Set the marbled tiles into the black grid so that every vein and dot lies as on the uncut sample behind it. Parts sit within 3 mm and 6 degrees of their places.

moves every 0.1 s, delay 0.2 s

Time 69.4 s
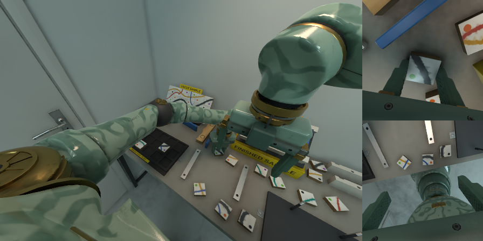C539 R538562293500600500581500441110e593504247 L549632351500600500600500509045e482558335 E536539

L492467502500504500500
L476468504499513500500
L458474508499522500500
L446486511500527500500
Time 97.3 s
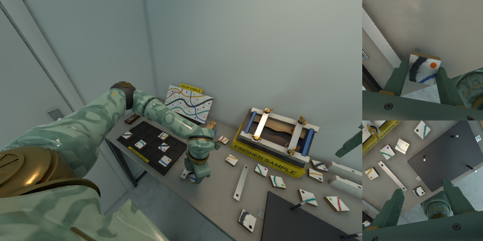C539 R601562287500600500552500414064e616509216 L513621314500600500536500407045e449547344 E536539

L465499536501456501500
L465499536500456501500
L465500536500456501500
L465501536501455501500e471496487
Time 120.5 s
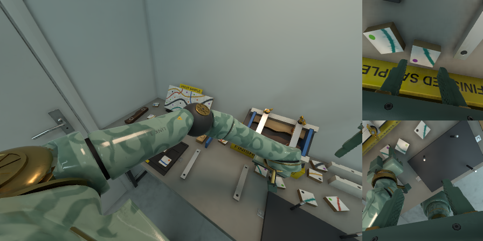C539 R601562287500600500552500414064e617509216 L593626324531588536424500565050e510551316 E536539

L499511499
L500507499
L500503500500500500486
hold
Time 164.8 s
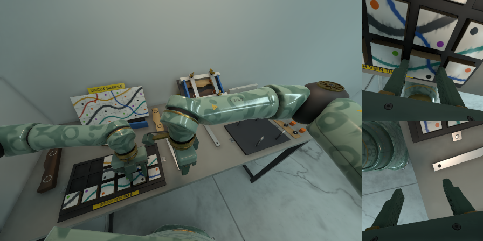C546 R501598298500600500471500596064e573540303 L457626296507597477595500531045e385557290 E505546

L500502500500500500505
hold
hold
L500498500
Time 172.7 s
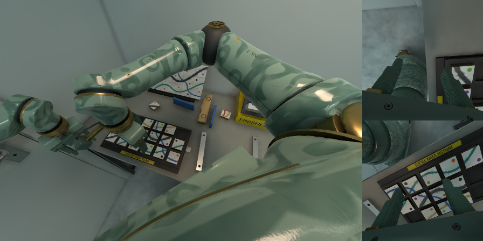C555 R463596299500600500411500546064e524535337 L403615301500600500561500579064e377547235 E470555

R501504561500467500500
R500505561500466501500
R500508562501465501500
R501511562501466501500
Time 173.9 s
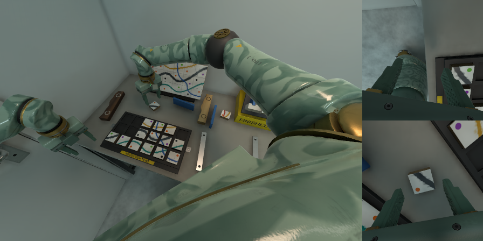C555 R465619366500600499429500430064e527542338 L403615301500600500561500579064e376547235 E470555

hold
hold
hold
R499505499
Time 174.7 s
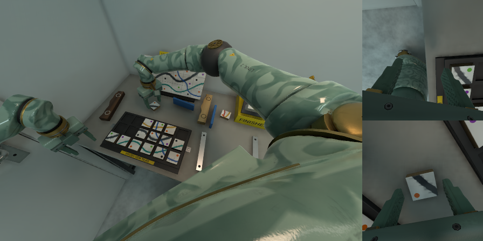C555 R464626367500600500430500428064e526547337 L403615301500600500561500579064e377547235 E470555

R500503499500500500472
hold
hold
hold
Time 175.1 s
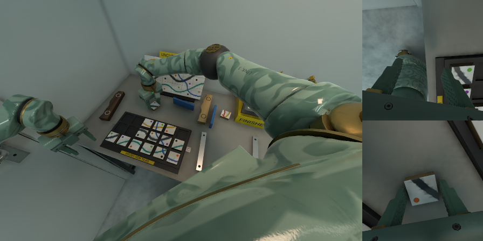C555 R464628367500600500430500428045e526548336 L403615301500600500561500579064e377547235 E470555

R500498499500500500490
R500491499500500500490
R500483498
R495481489500497500500
R488482478500493500500
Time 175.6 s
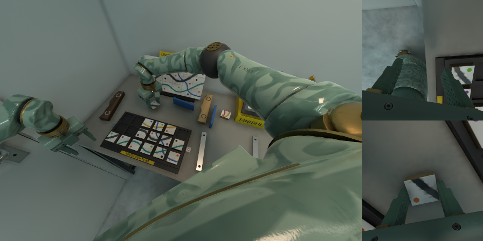C555 R464625366499600500430500428045e526546337 L403615301500600500561500579064e377547235 E470555

R479486463500488500500
R473490452500485500500
R471495448500484500500
R472498449500484500500
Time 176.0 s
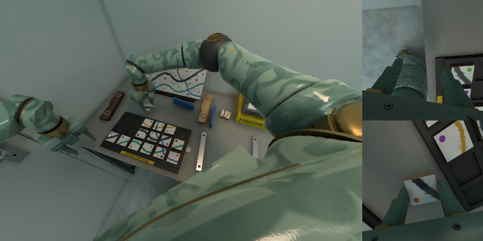C555 R455619351499600501443500418045e523541336 L403615301500600500561500579064e376547235 E470555

R475501453500485500500
R478503460499488500500
R484506471499491500500
R491507483500495500500
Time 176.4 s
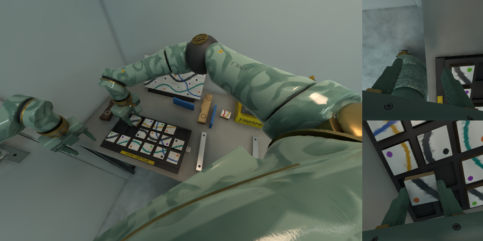C555 R443619331500600500463500407045e512541331 L403615301500600500561500579064e377547235 E470555

R497504493
hold
R500500500
hold
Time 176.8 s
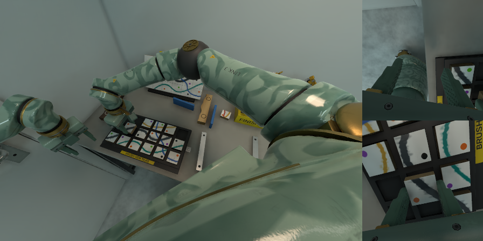C555 R441621327500600500467500406045e509542329 L403615301500600500561500579064e376547235 E470555

R500500499500499500500
R501505500
R501510500500499500500
R500512500
R499511500
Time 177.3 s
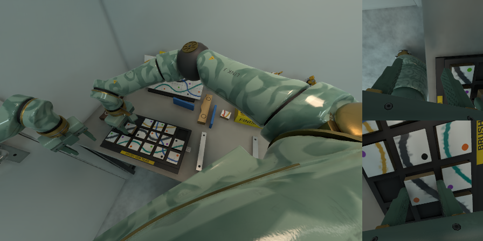C555 R441624327500600500468500405045e509544329 L403615301500600500561500579064e376547235 E470555

R500507499
R501504499500500500510
R501502500500500500505
hold
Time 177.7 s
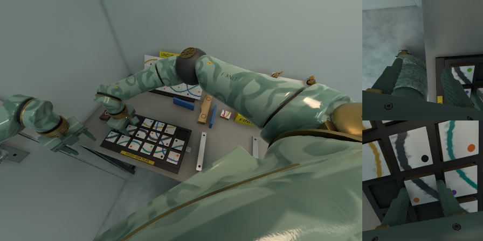C555 R441627327500600500468500405045e508546328 L403615301500600500561500579064e377547235 E470555

hold
hold
hold
hold
hold
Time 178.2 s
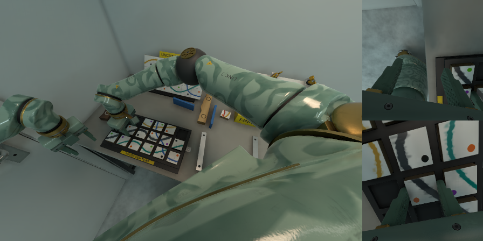C555 R441627327500600500468500405050e508547328 L403615301500600500561500579064e376547235 E470555

R500498499 L501498499
R500490499 L502492496
R502481500 L503486492
R513479502500500499500 L509484481
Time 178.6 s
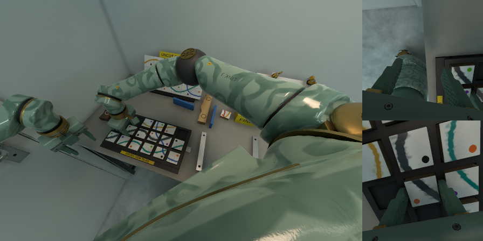C555 R441627327500600500468500405050e509545328 L403614300500600500561500579064e376547234 E470555

R526481505499501498514 L515486471
R541485508499502498500 L517490467
R553489511499502497500 L516495468500500500500
R559492512499502496500 L513498476
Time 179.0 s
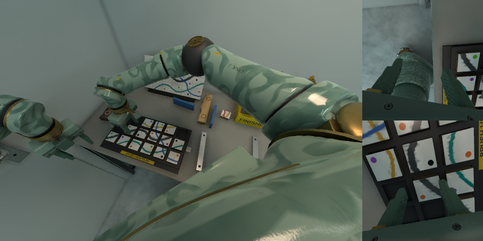C555 R449619328501600500467500405064e519539335 L408608291500600500561500579064e373544227 E470555

R560494511498502496500 L509499484
R559496511498502496500 L504500492
R559496512499503496500
R560497512499503496500
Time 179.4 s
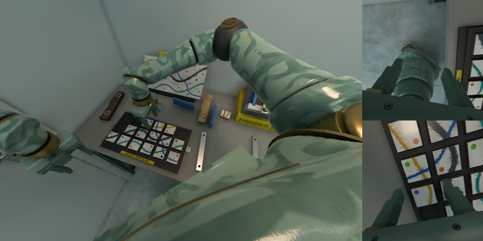C555 R474615333505600498464500407064e541534341 L412607282500600500561500579064e372544223 E470555

R559498512498502496500
R560499512498502496500
R560499512499502496500
R560499511499502496500
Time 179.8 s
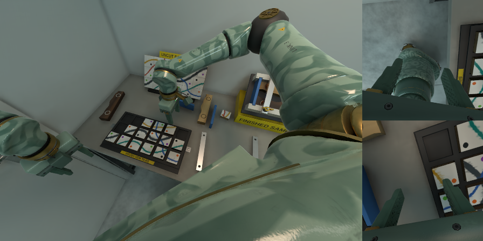C555 R500614338510599495461500408064e564531341 L412607282500600500561500579064e372544222 E470555

R559499512498503496500
R559499512498503496500
R560500512499502496500
R560501512499502496500e543509476
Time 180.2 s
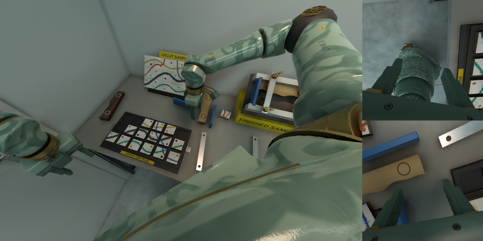C555 R526613343514599492457499410064e585529335 L412607282500600500561500579064e372544223 E470555

R558503512498502496500e541514474
R552509510498502497500
R542515508499502497500
R527517506 L500499500
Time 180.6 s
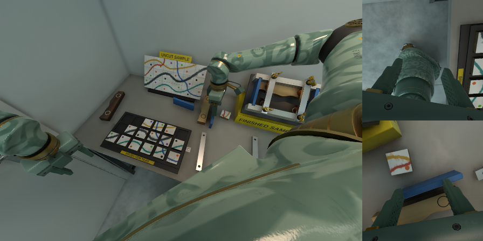C555 R551615347518598490454499411064e603534324 L412608282500600500561500579064e372544223 E470555

R512515502
R504509500
R501503500
hold
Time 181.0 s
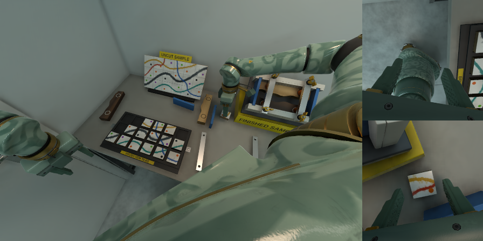C555 R561621349520597488453499412064e605536322 L412607282500600500561500579064e372544223 E470555

hold
R500506500
R499512501500500499500
R499513501
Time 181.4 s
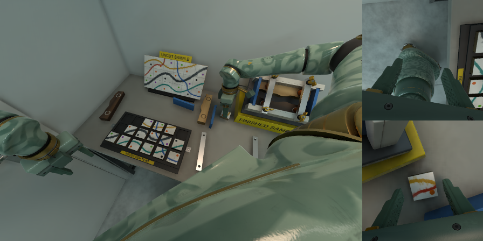C555 R561622349521597489453500412064e605536322 L412607282500600500561500579064e372544223 E470555

R500511500
R500507499e500506500
R500504499500500500472
hold
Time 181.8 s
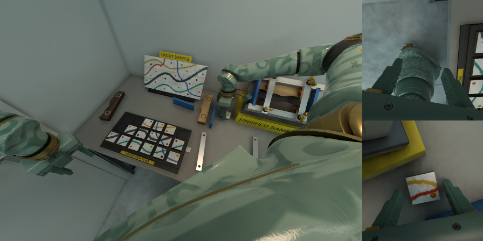C555 R561628349522597489453500412064e603538324 L412607282500600500561500579064e372544223 E470555

hold
hold
R500498500501500500490
R500491500500500500490
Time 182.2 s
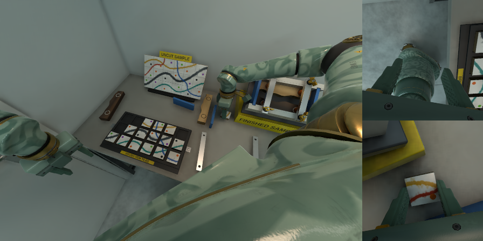C555 R561628349522597489453500412045e603538324 L413607282500600500561500579064e372544223 E470555

R500482499
R498473499500499500500
R492468499500496500500
R476469497500489500500
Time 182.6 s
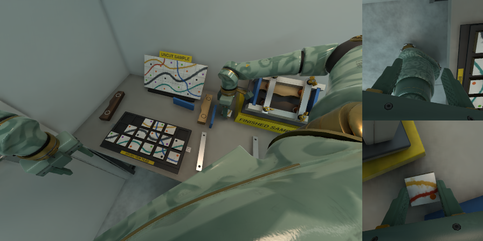C555 R560621349521597489454500411045e605537322 L412607282500600500561500579064e372544223 E470555

R459474496500482500500
R448485496500478499500
R444496495500476500500
R443500495500475501500
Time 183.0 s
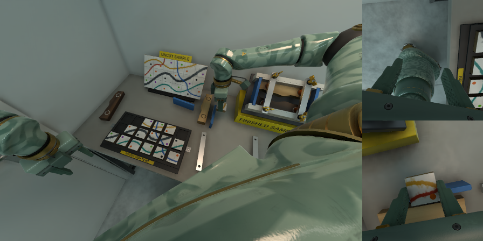C555 R544610348524597495476501403045e595533329 L413607282500600500561500579064e372544223 E470555

R443500494500475501500
R442501494500475501500e445494518
R441501495500475501500
R441501495500474501500
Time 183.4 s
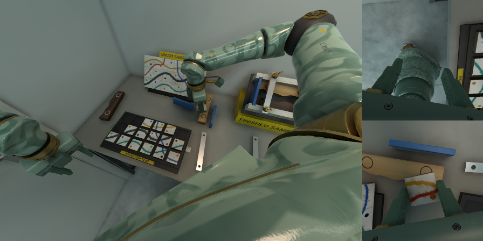C555 R518610346524597504515500401045e572531339 L412607282500600500561500579064e372544223 E470555

R442502494500474501500
R442502495500475501500
R441503495500475501500
R441504495500475501500
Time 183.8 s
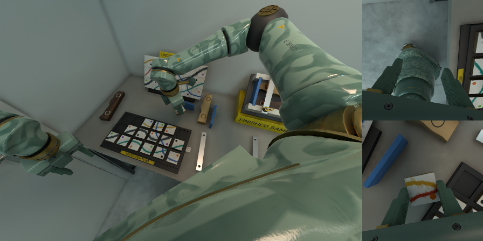C555 R492611345521597513552500414045e547530342 L412608282500600500561500579064e372544223 E470555

R440505495500475501500
R441506495500475501500
R443508495500475501500
R448511495500477501500
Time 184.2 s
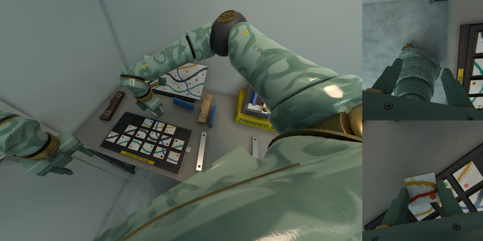C555 R469613343516597518577499436045e530531339 L412608282500600500561500579064e372544223 E470555

R457513497501481502500
R471514498501488502500
R485513500500494501500
R495508501
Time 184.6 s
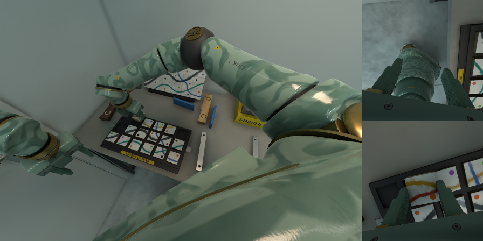C555 R447619341509597523594500465045e509538329 L413608282500600500561500579064e372544223 E470555

hold
hold
R500499500500499500500
hold
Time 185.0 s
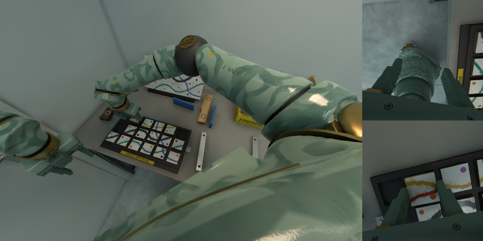C555 R446621341508597523594500467045e508540328 L412608282500600500561500579064e372544223 E470555

hold
R501505500
R501510500
R500512500
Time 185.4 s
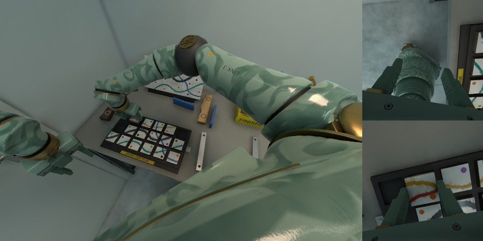C555 R446622341508597523595500467045e508540328 L412608282500600500561500579064e372544223 E470555

R500511500
R500508500
R500505501500500500510
R501502500500500500505
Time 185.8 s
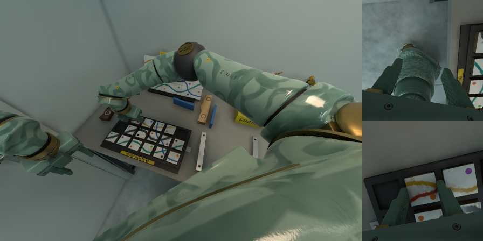C555 R446627341508597523595500467045e507543327 L412608282500600500561500579064e372544223 E470555

hold
hold
R500499501
R500491501
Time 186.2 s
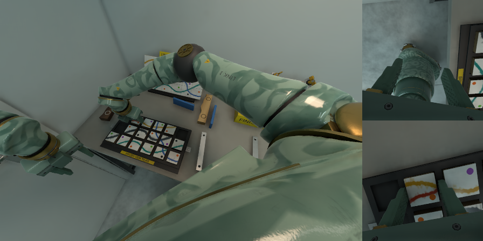C555 R446627341508597522595500468050e507544327 L412608282500600500561500579064e372544223 E470555

R502482500
R510478500498500501500
R520479499495500502514
R534483501492500503500
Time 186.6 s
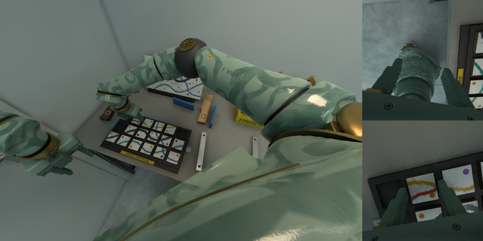C555 R447621341507597521595500468050e510539330 L413608282500600500561500579064e372544223 E470555

R544489502490500503500
R544494501489500503500e552500520
R538497501490500503500
R529499501493500502500
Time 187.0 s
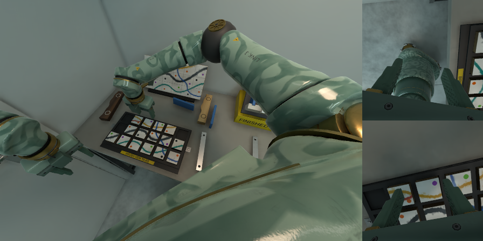C555 R462616342503599510595501467064e525535337 L412608282500600500561500579064e372544223 E470555

R519500500495500501500
R509500499
hold
hold
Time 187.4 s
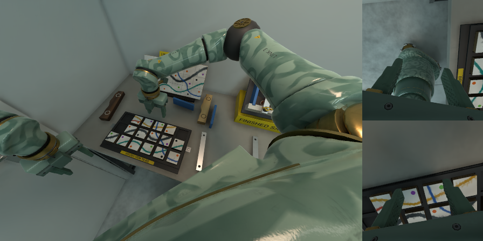C555 R473615342499600500595501467064e541536341 L412607282500600500561500579064e372544223 E470555

B499500499
B494497495
B485491486
R503499499 B474485477
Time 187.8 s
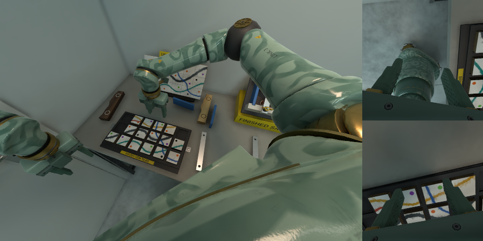C555 R473616342500600500595500467064e542536341 L413607282500600500561500579064e373544222 E470555

B465481469
B458478462
B455477459
B454476458
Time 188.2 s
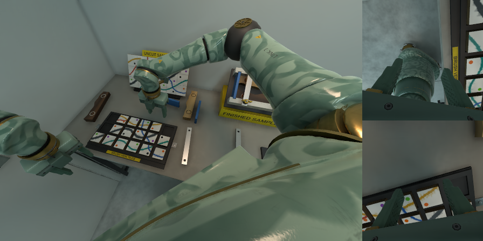C555 R473616342500600500594500467064e541536341 L413607282500600500561500579064e372544222 E470555

B456477460
B460479464
B468483471
B477488479
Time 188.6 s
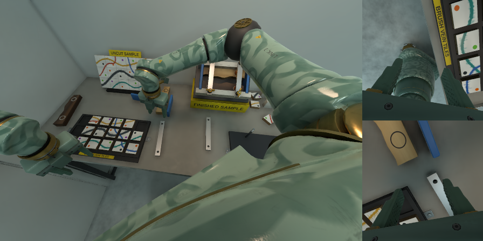C555 R473615342500600500595500467064e540536341 L412607282500600500561500579064e371544223 E470555

B488493488
hold
hold
hold
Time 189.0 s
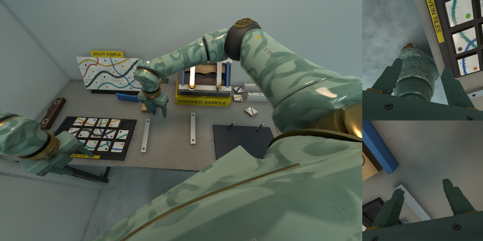C555 R473615342500600500595501467064e541536342 L412607282500600500561500579064e371544223 E470555

hold
hold
hold
hold
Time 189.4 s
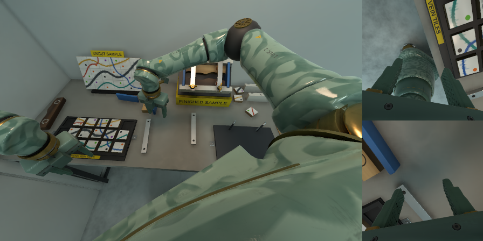C555 R473615342500600500595500467064e541536342 L412607282500600500561500579064e372544223 E470555

hold
hold
E502500
E519496
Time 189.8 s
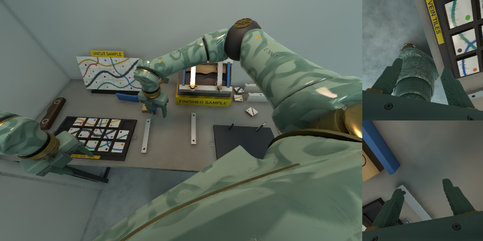C555 R473616342500600500595500467064e541536341 L413607282500600500561500579064e372544223 E470555

E548490
E578483
E596479
E593479
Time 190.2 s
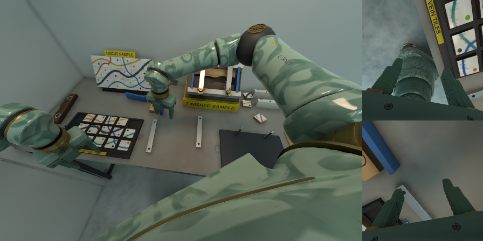C553 R491616344500600500588500452064e558536332 L422608295500600500573500568064e372545243 E479553

E570485
hold
hold
hold
